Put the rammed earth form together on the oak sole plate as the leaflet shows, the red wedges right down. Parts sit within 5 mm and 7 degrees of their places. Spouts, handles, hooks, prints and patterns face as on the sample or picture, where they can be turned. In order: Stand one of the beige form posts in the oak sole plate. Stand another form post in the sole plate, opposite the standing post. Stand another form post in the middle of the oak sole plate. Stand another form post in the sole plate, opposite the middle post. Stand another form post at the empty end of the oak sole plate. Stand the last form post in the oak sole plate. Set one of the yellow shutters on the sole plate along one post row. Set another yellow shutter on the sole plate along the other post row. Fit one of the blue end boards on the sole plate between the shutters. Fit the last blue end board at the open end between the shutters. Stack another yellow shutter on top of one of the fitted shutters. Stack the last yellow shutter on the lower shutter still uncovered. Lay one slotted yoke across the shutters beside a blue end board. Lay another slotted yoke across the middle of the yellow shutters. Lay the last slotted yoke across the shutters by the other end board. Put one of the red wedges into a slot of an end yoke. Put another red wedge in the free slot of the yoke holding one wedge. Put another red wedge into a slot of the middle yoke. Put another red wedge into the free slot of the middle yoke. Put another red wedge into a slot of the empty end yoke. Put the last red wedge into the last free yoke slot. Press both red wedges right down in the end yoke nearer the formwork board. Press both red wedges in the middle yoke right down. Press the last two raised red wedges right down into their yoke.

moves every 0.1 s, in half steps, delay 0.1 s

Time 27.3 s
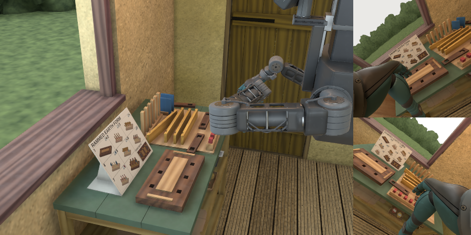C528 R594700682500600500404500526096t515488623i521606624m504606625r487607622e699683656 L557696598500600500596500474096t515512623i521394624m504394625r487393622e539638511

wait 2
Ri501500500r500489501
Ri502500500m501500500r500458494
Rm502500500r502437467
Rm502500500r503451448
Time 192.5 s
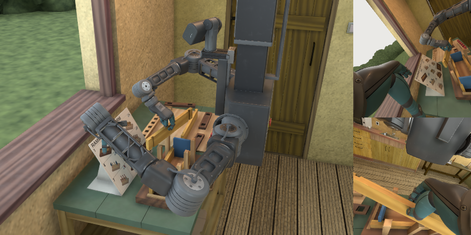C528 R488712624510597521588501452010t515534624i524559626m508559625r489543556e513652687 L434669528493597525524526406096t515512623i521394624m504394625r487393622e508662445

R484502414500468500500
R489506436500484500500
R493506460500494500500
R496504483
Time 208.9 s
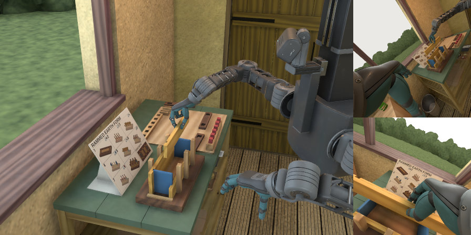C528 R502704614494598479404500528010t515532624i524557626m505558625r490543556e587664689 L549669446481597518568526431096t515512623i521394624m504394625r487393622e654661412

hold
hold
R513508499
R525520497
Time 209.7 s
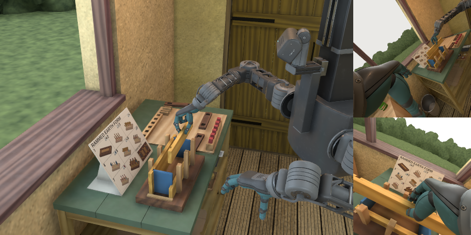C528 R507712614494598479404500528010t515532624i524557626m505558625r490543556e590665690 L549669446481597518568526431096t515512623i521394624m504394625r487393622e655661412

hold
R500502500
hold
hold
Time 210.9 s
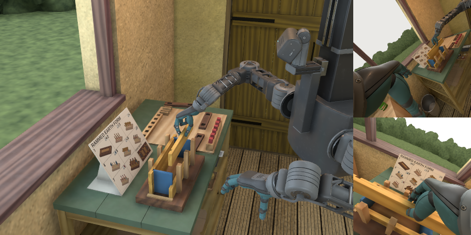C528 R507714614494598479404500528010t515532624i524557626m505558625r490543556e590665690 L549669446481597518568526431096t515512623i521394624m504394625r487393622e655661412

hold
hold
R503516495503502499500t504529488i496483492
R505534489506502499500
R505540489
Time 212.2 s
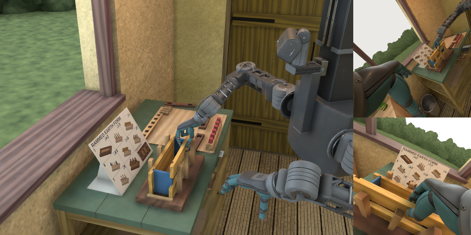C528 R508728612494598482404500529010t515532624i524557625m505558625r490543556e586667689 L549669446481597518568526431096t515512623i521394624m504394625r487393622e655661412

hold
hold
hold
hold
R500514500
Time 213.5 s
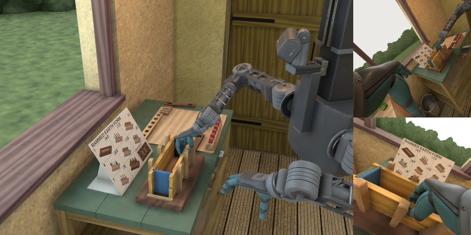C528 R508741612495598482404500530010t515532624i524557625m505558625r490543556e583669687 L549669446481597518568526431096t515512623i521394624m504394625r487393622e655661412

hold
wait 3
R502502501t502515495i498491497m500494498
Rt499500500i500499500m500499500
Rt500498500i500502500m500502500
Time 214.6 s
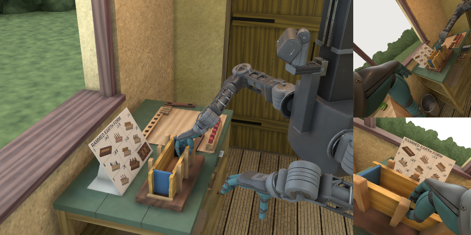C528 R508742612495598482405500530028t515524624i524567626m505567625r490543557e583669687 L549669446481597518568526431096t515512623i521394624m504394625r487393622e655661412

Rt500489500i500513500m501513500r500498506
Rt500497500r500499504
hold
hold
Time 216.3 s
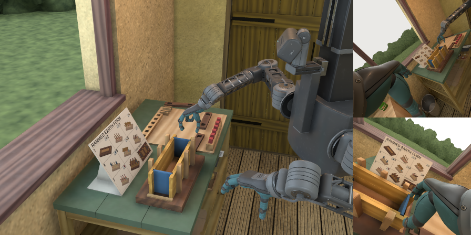C528 R517725649497599489405501530060t515509624i524584626m506584625r490540566e621664694 L549669446481596518568526431096t515512623i521394624m504394625r487393622e655661412

R525538602508500498500e552494493
R522546598507502497500
R522558591507502497500
R520566587507500497500
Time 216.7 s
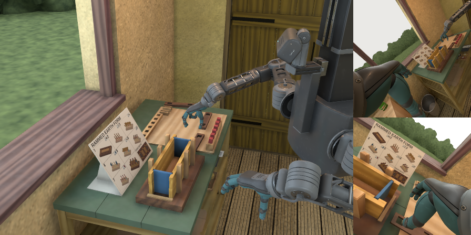C528 R521734670499600494405501531060t515509624i524584626m506584625r490540566e630662693 L549669446481597518568526431096t515512623i521394624m504394625r487393622e655661412

R519576577506500499500
R515586565506500499500e489510502
R510590547506500499500
R508588529
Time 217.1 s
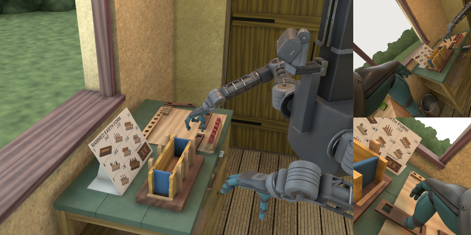C528 R525753687500600499405501531060t515509624i524584626m506584625r490540566e628663694 L549669446481597518568526431096t515512623i521394624m504394625r487393622e655661412

R503574514
R501552506
R500530500
hold
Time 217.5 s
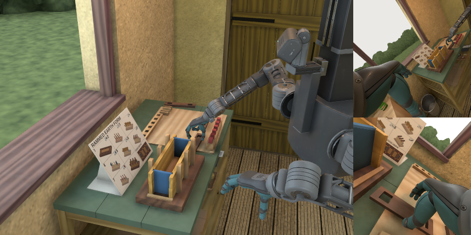C528 R525765689500600499405501531060t515509624i524584626m506584625r490540566e623666694 L549669446481597518568526431096t515512623i521394624m504394625r487393622e655661412

hold
hold
hold
hold
R498512499
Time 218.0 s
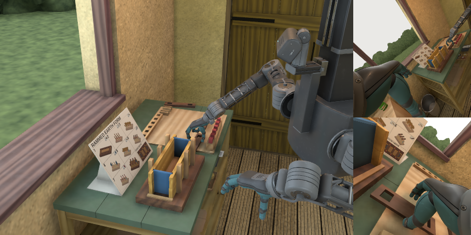C528 R526766688500600499405501531060t515509624i524584626m506584625r490540566e623666694 L549669446481597518568526431096t515512623i521394624m504394625r487393622e655661412

R498524496500502500500
R498526496
R501520498
R502512501
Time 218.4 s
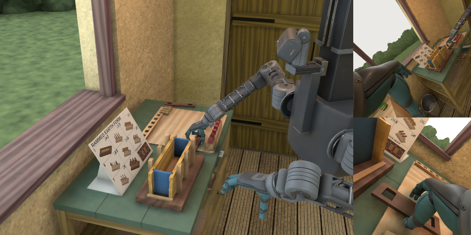C528 R525771688500600499405501532060t515509624i524584626m506584625r490540566e621667694 L549669446481597518568526431096t515512623i521394624m504394625r487393622e655661412

hold
hold
hold
Rt500505500i500496500m500495500
hold
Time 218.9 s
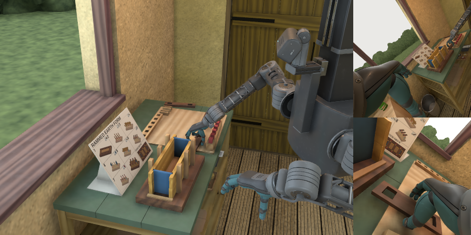C528 R525771688500600499405501532058t515510624i524583626m506583625r490540566e620668694 L549669446481597518568526431096t515512623i521394624m504394625r487393622e655661412

Rt500505500i500495500m500495500
Rt500504500i500495500m500495500
Rt500504500i500495500m500495500
Rt500504500i500494500m500495500
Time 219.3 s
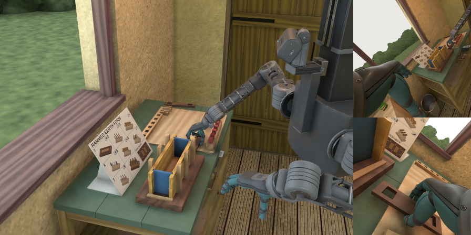C528 R525771688500600499405501532044t515517624i524576626m506575625r490540566e620668694 L549669446481597518568526431096t515512623i521394624m504394625r487393622e655661412

Rt500504500i500494500m500495500
Rt500499500i500494500m500499500
Rt500505499i499497499m500498499
Rt501514497i499495498m500495498r500501498
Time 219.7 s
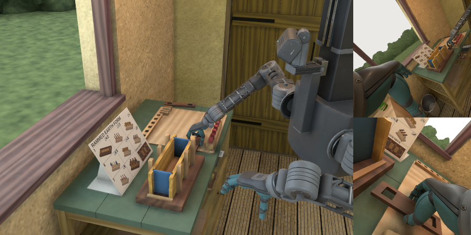C528 R525771688500600499405501532040t515518624i524573625m506573625r490540565e620668694 L549669446481597518568526431096t515512623i521394624m504394625r487393622e655661412

Rt502522495i499492498m500491497r500500497
Rt502522495i499490498m499490497r500500497
Ri499488498m499489497r500500497
Rr500500497
Rr500500497
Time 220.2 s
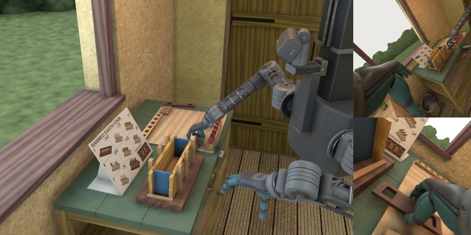C528 R525771688500600499405501532038t515519624i524572625m506572625r490540561e620668694 L549669446481597518568526431096t515512623i521394624m504394625r487393622e655661412

Rt501522495r500500497
R500486500
R500462500r500501497
R500434500e534482498
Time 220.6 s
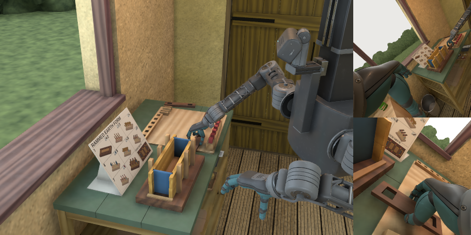C528 R525767688500600499405500532038t515519624i524572626m506572625r490541558e622666694 L549669446481597518568526431096t515512623i521394624m504394625r487393622e655661412

R500408500e544478495 Le500500500
R500392500r500501499e546472492
R500390500e541472491
R495396492500498500500e533474493
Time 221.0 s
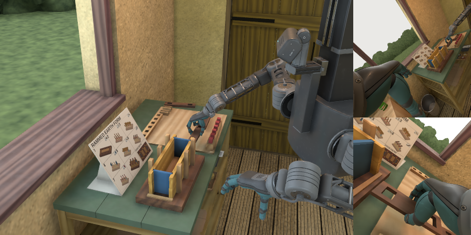C528 R525749688500600499405500532038t515519624i524572626m506572625r490542556e631661693 L549669446481597518568526431096t515512623i521394624m504394625r487393622e655661412

R492404476500494500500e520484494
R483414453500482500500e504488498
R473430428500468500500e484496502
R465444411500458500500e468500505
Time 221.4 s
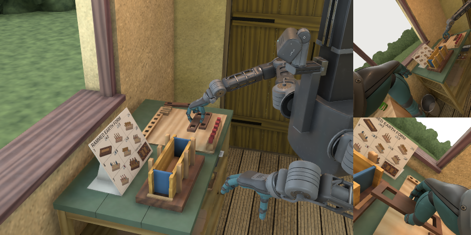C528 R523730681500600500403500523038t515519624i524572626m506572625r490542556e633658693 L549669446481597518568526431096t515512623i521394624m504394625r487393622e655661412

R461458401500452500500e457506508
R459468397500450500500e449512510
R460474396500448500500
R459482395498448499500
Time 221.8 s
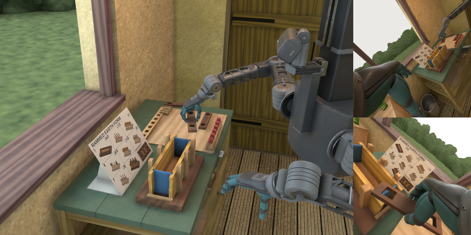C528 R515721660500600500401500488038t515519624i524572626m506572625r490542556e622660694 L549669446481597518568526431096t515512623i521394624m504394625r487393622e655661412

R459488395498448499500
R458490392500448500500
R458492392500450500500
R460496393500450500500
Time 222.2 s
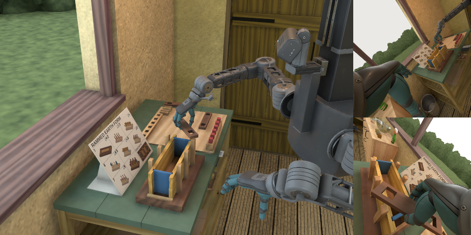C528 R507719637501600500413501451038t515519624i524572626m506572625r490542556e603662693 L549669446481597518568526431096t515512623i521394624m504394625r487393622e655661412

R460500393500448500500
R460502393500448500500
R460504393497450501500
R460506393498450499500
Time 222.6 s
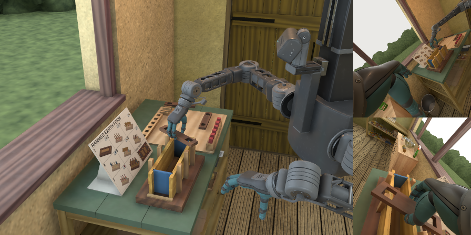C528 R499719614501600501437501422038t515519624i524572626m506572625r490542556e581666687 L549669446481597518568526431096t515512623i521394624m504394625r487393622e655661412

R460510393500450500500e396516440
R461514398499456502500e405510436
R464514408499470502500e421510437 Le500500500
R473516428500482500500
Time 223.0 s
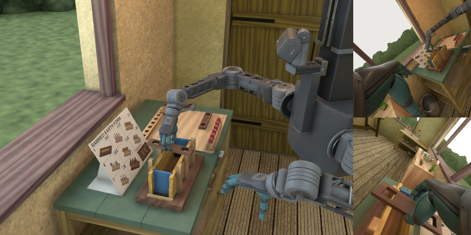C528 R491721592501600500466501406038t515519624i524572626m506572625r490542556e562669673 L549669446481597518568526431096t515512623i521394624m504394625r487393622e654662412

R482516450500492500500
R490514475
hold
R498500499
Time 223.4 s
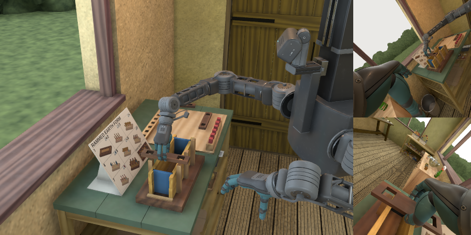C528 R488724583501600501472501404038t515519624i524572626m506572625r490542556e556671668 L549669446481597518568526431096t515512623i521394624m504394625r487393622e655661412

hold
Rt503522495i498489497r499501500
hold
hold
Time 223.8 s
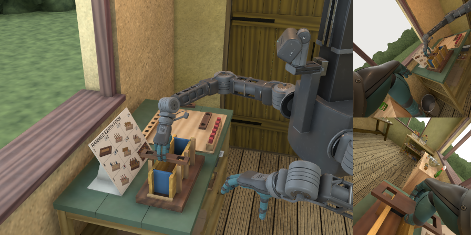C528 R487724583501600500472501404038t516519624i523572625m506572625r489543556e556671668 L549669446481597518568526431096t515512623i521394624m504394625r487393622e655661412

hold
R501512498
R500522496499500502500
R500526496
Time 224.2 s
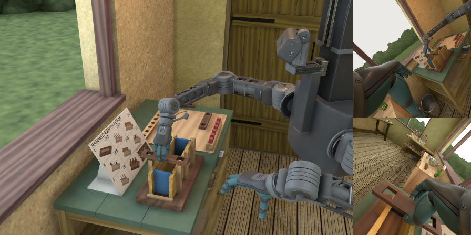C528 R487726583501600500472500404038t516519624i523572625m506572625r489543556e556672668 L549669446481597518568526431096t515512623i521394624m504394625r487393622e655661412

R501522498
R500526500
R500530500t501522495m500490497
R500530500
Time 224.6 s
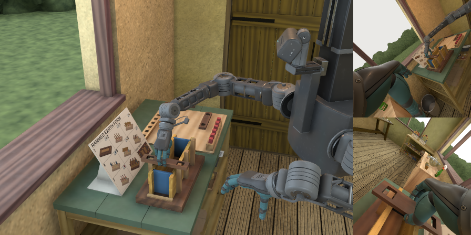C528 R488733582500600500472500404038t515519624i523572625m506572625r489543556e556674668 L549669446481597518568526431096t515512623i521394624m504394625r487393622e655661412

R500524500
R500514500
hold
hold
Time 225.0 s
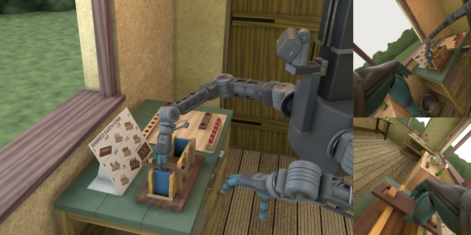C528 R488735582500600500472500404038t515519624i523572625m506572625r489543556e556675667 L549669446481597518568526431096t515512623i521394624m504394625r487393622e655661412

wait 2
Rt500511498i500494499m500495498
Rt501500500i500499500m500499500
Rt500498500i500502500m500502500
Rt500496500i500504500m500504500
Rt500491500i500511500m500511500r500499502
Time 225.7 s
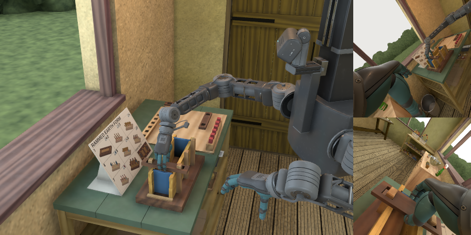C528 R488735582500600500472500404043t515516624i523574625m506574625r489543556e556675667 L549669446481597518568526431096t515512623i521394624m504394625r487393622e655661412

Rt500492500m500510500r501498506
Rt500496500r501497507
Rm500502500r500499506
Rr500500504
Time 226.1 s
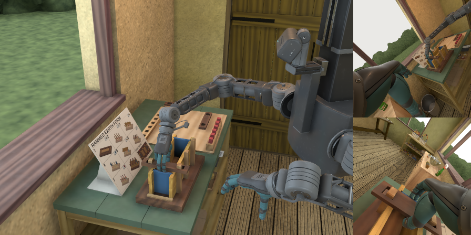C528 R488735582500600500472500404060t515509624i524584625m506584625r490540562e556675667 L549669446481597518568526431096t515512623i521394624m504394625r487393622e655661412

hold
R499488502
R501462503r500500501
R498442522500502500500
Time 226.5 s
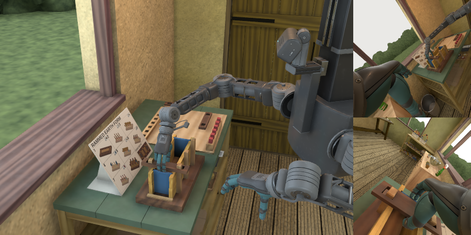C528 R488733582500600500472500404060t515509624i524584625m506584625r490541565e557674668 L549669446481597518568526431096t515512623i521394624m504394625r487393622e655661412

R494436553500508500500
R491446584501516498500e537474538
R490462603501524498500e549474546
R488480611500528500500
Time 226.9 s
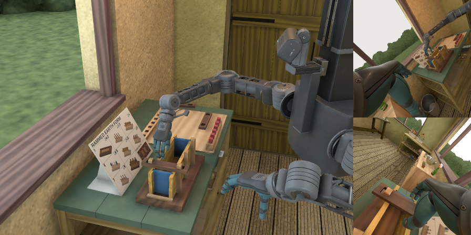C528 R486721598501600500461501408060t515509624i524584625m506584625r490541566e564669675 L549669446481597518568526431096t515512623i521394624m504394625r487393622e655661412

R489490612500530500500
R488498614500530500500
R488506614500532500500
R488512614500532500500
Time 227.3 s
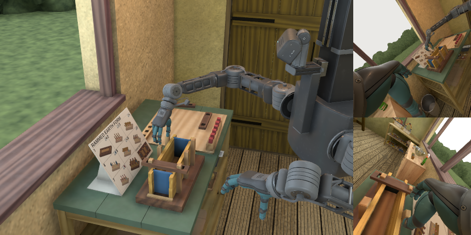C528 R483720619500600500444500417060t515509624i524584625m506584625r490541566e575668683 L549669446481597518568526431096t515512623i521394624m504394625r487393622e654662412

R488516614500532500500
R489522612500530500500
R489526609502530501500
R489532609502532501500
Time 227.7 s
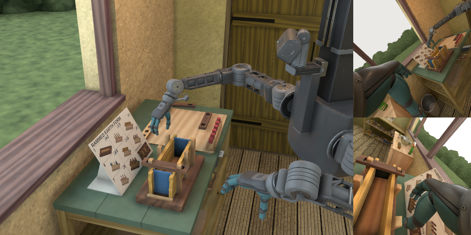C528 R480724643500600499427500432060t515509624i524584625m506584625r490541566e583667687 L549669446481597518568526431096t515512623i521394624m504394625r487393622e654662412

R490538608502532501500
R489546605500532500500
R489552602500532500500
R490560596502530501500
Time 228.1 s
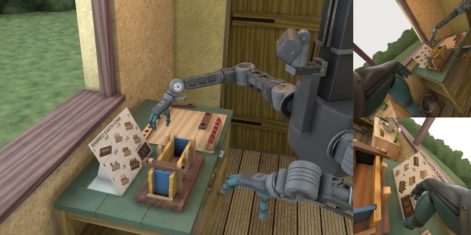C528 R477732665500600499413500451060t515509624i524584625m506584625r490541566e585668688 L549669446481597518568526431096t515512623i521394624m504394625r487393622e654662412

R491568587502530501500
R493576574502526501500
R495580556500520500500e473514490
R495570537500512500500
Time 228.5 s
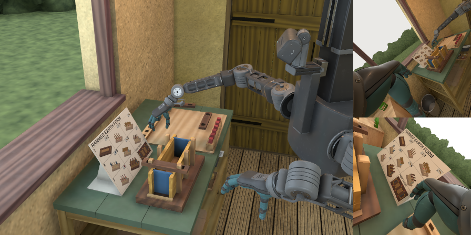C528 R476750684500600499404500471060t515509624i524584625m506584625r490541566e582671687 L549669446481597518568526431096t515512623i521394624m504394625r487393622e654661412

R496550521
R499532509
R499512502
hold
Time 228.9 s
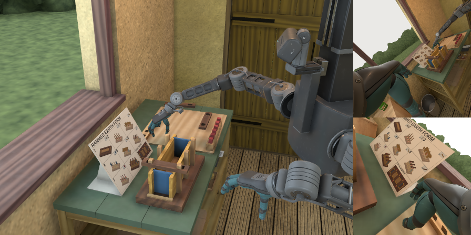C528 R475757687500600499404500473060t515509624i524584625m506584625r490541566e579673685 L549669446481597518568526431096t515512623i521394624m504394625r487393622e655661412

hold
B501499497
B504498487
B508496472
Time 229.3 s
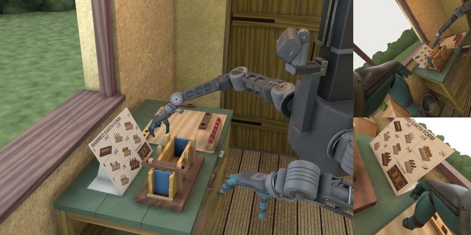C528 R476757689500600500403500474060t515509624i524584625m506584625r490541566e580673686 L547669447482597519567526431096t515512623i521394624m504394625r487393622e652661412

B511494457
B514492445
B517491436
B519492430
